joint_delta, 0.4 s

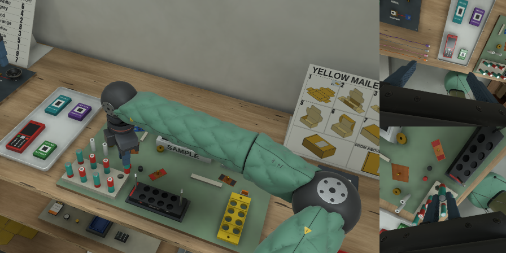R joints 105 25 -96 104 -77 87 -58, 706 51 928, 0 0 -100, -68 -73 0, 16. L joints 104 61 -75 94 99 -116 35, 748 478 1113, 0 0 -100, 0 -100 0, 110. Torso joints 480. Camera 122 -286 1689, 70 19 -69, 33 -94 7

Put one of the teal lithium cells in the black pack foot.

R512592498554505514464484 L500500500499500500499500
